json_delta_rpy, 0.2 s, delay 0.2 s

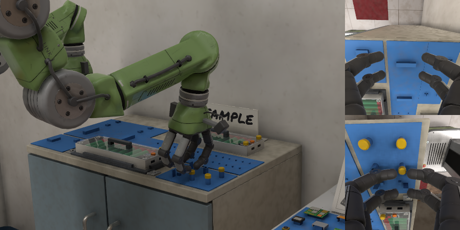R 378 -222 22, 0 18 -98, -100 1 0, 14, tips 19 -15 131, 18 15 131, -18 15 131, -18 -15 130. L 507 259 67, 0 0 -100, 100 -1 0, 59, tips 18 38 139, 18 -38 138, -18 -38 139, -18 37 138. Base. Camera -505 -939 427, 74 63 -24, 64 -77 -4

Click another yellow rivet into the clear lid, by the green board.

{"right": {"grip": 0.03, "thumb": {"thumb_x": -1.0, "thumb_y": 5.9, "thumb_z": 0.0}, "index": {"index_x": 0.0, "index_y": -4.9, "index_z": -0.1}, "middle": {"middle_x": 0.0, "middle_y": -4.5, "middle_z": 0.2}, "ring": {"ring_x": 0.0, "ring_y": 4.7, "ring_z": -0.2}}}
